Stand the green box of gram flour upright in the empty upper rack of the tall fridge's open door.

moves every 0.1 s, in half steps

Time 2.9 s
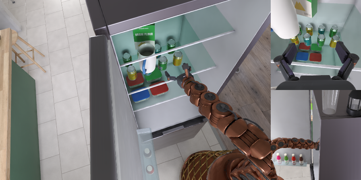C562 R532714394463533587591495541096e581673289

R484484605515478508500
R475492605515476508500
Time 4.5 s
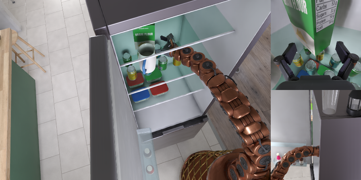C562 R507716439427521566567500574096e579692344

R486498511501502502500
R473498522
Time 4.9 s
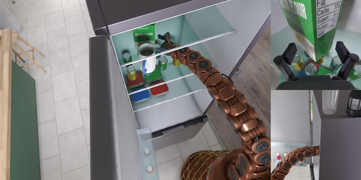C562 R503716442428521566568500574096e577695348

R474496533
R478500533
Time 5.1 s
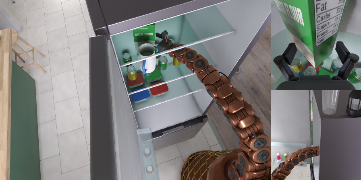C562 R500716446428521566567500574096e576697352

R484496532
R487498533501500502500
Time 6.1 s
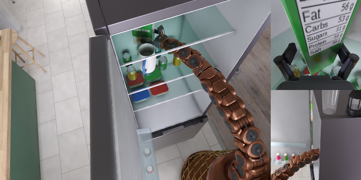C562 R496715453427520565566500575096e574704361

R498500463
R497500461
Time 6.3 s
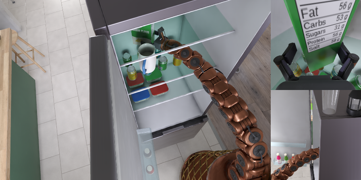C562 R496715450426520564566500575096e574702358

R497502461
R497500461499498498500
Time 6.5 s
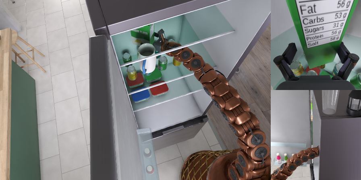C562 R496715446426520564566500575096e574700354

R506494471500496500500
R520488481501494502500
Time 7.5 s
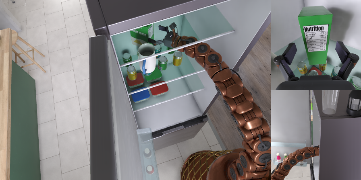C562 R506696439419511557558500582096e584690349

R500498500
hold
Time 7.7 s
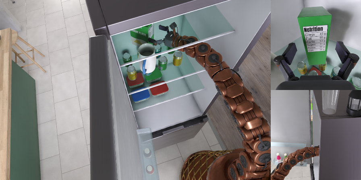C562 R506696439419511557558500582096e584690349

hold
R482498509
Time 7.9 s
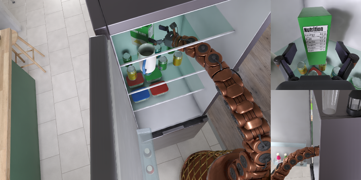C562 R506696439419511557558500582096e584690349

R465498519
R455502531
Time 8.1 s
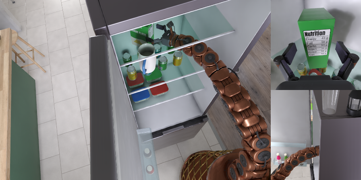C562 R501695441419511557557500582096e583692352

R454502533501500502500
R461500530
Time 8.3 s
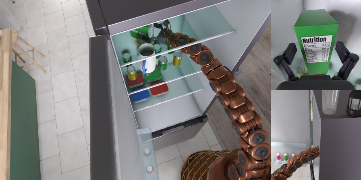C562 R497695445419511557557500582096e581696357

R471502523
R485498514504502503500
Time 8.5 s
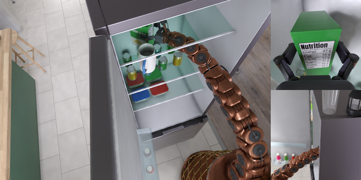C562 R494695446419510557557500582096e578699361

R491504509501502502465
R495500503501500502500
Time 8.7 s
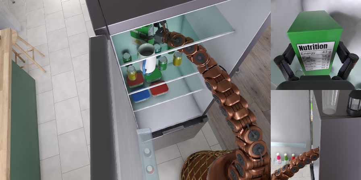C562 R494696447419510558558500582093e577701361

R495500503
hold
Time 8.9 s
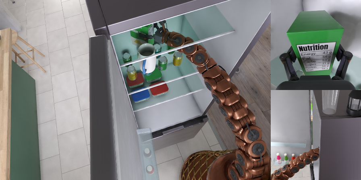C562 R493696447419509557558500582078e577701362

hold
hold
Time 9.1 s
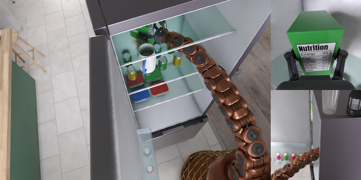C562 R493696447418509557557500582070e577702362

hold
hold
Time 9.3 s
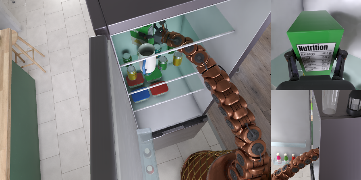C562 R493696447418509557557500582069e577702362

hold
R502492499
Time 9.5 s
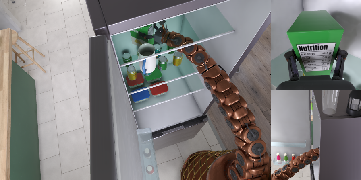C562 R493696447418509557557500582069e577702362

R504486498501500502500
R508476494503500505500
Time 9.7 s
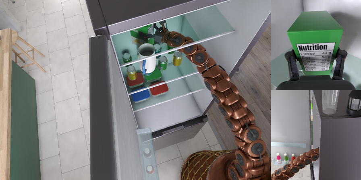C562 R493695447418509557557500582069e577702362

R512472492505502506500
R507476492
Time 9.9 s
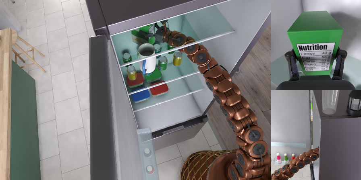C562 R495692447419507558558499581069e578700361

R502488495
hold
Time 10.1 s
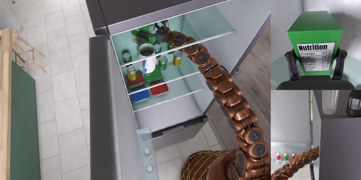C562 R495692446419507558558500582068e578699360

R500494500502500504500
hold
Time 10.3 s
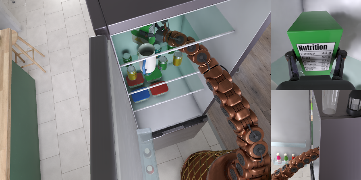C562 R495692446419506558558500581068e578699360

hold
R502496499
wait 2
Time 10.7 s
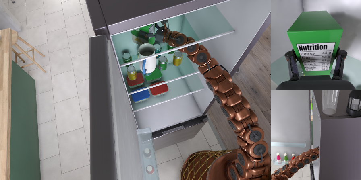C562 R495692446419506558558500581068e579700360

R514492489
R528490475500502500500
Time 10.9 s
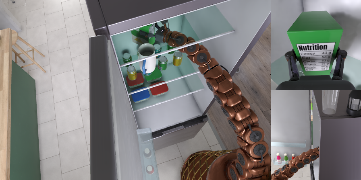C562 R495692446419506558558500582068e579699359

R544488463497504499500
R547488455499506498500
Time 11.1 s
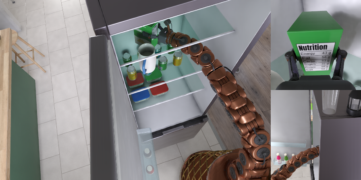C562 R500691442419507559559500581068e581694354

R550496456500510500500
R548496457501516502500
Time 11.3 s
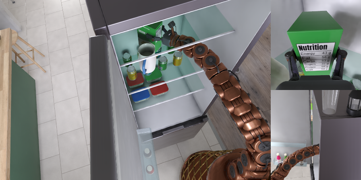C562 R505692437422508562562500579068e582690345

R544494459502518504500
R544492454503522501500
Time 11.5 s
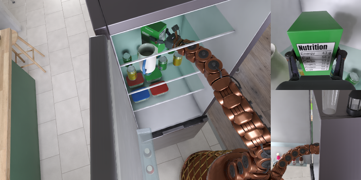C562 R510692433426508567567501574068e580687335

R545492451501528502500
R542494444501534502500
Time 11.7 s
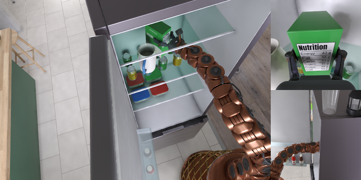C562 R515692428433508574574501567068e576685325

R539494443501538502500
R535494439501538502500
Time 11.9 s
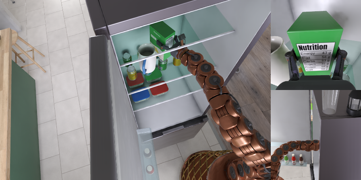C562 R520692423444508582583500556068e571684313

R527492427501536502500
R523492414500534500500
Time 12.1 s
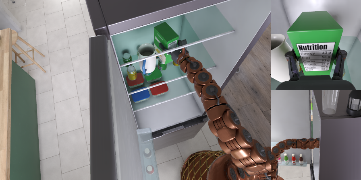C562 R524692416455508589589501545069e567684301

R517490403502530499500
R515492397503524501500
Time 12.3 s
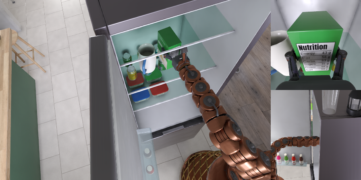C562 R526692406466508594594500534069e566681290

R509492394503520501500
R505496395501520502500
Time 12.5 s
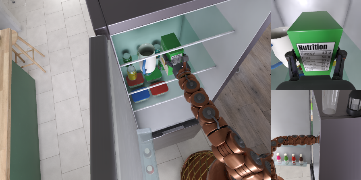C562 R528692395474508596596500526069e567681279

R497492393503518501500
R490494392504516503500
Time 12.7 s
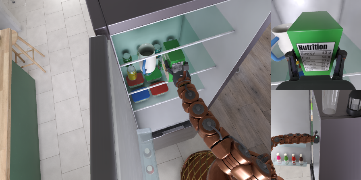C562 R528691384481508598598500519069e568679270

R484494392503516501500e501504420
R476494394503514501500e498504428
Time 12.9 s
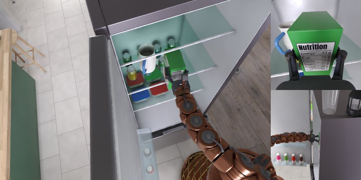C562 R528691373487508599599500513069e569679261

R469496395501514502500e493506435
R467498396501512502500
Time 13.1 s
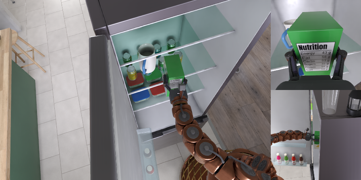C562 R525691362493508599600501507069e569680254

R462500398503510501500
R460502399503508501500
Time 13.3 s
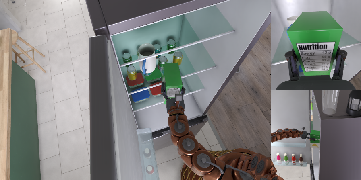C562 R522692352497509600600501503068e568681248

R458512400
R460522404
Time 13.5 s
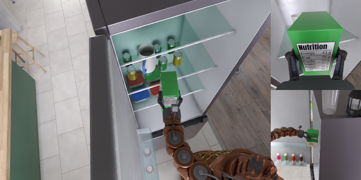C562 R518694341499510600600501501068e566682243

R458524405
R458522403502498499500
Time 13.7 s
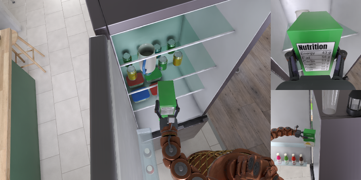C562 R514697332499509600600501501068e565685237

R457522401502496499500
R456522404503492501500
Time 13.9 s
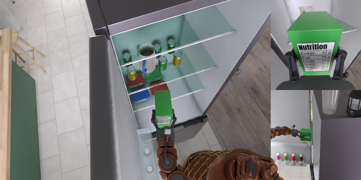C562 R510700321498510599600500502068e564687233

R457522405503492501500
R456518408504490503500
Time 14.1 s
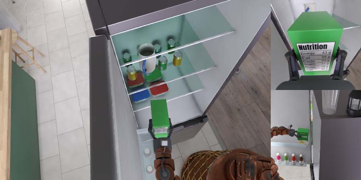C562 R506703312496511599600500504068e564689228

R455508415503490507500
R459504429503490512500
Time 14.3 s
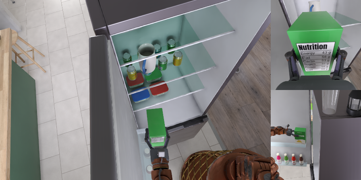C562 R502705303493510599600502507068e563692224

R461504448502492517500
R472504465503494516500
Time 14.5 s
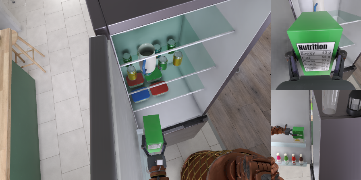C562 R498706297489510599599508510068e562693222

R484500485503496510500
R496496495
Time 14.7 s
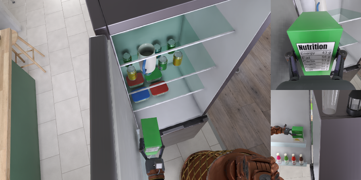C562 R496707295488510599599512511068e562694221

hold
hold
hold
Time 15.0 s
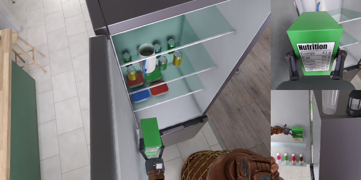C562 R496706295487510599599512511068e562694221

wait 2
R503494501
hold
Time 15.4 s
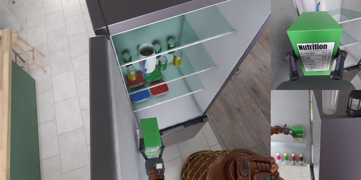C562 R496706295487510599599512512068e562694221

hold
R500496500
hold
R500496500504500498500
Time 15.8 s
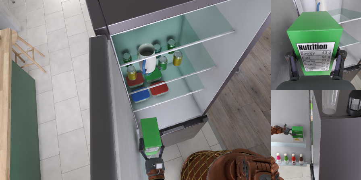C562 R496706295487510599599512512068e562694221

R496506500
R487518500504502500500
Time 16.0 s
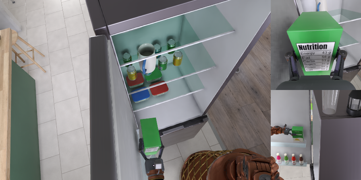C562 R495707295488509599599511511068e561695221

R484526499
R488526499
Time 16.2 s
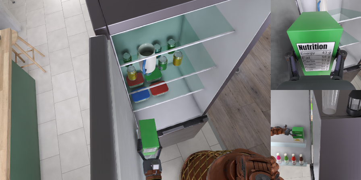C562 R493711295489508599599511510068e559697221

R495524498
R497526499
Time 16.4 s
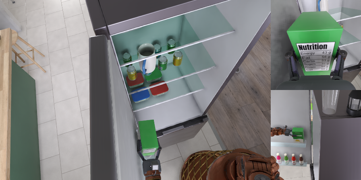C562 R493714295488508599599511511068e558699221

R499528498
R499528498
